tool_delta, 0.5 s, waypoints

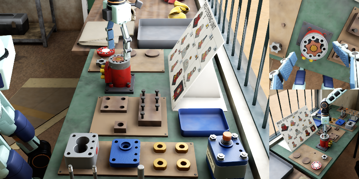R -72 554 1157, -1 100 0, 56 0 -83, 100. Base. Camera 1527, -1 53 85, 100 2 0

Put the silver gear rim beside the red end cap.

R500500528500500500500 B500500500
